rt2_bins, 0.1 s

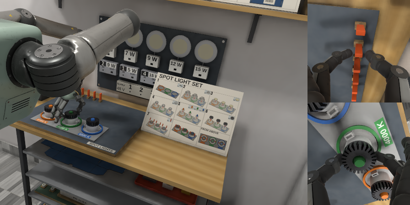R 423 -7 68, 0 0 -100, -90 45 0, 49, tips 0 -34 144, 23 79 145, 0 33 145, -23 78 145. L 708 173 71, 0 0 -100, 100 1 0, 22, tips 0 20 145, 23 -103 129, 0 -19 146, -23 -99 132. Base. Camera -389 -651 626, 87 27 -41, 35 -93 13

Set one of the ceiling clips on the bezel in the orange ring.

0 128 128 128 128 128 128 186 128 128 128 128 128 128 128 128 128 128 128 128 128 128 128 128 128 128 209 128 128 128 128 128 128 128 128 128 128 128 128 128 128 128
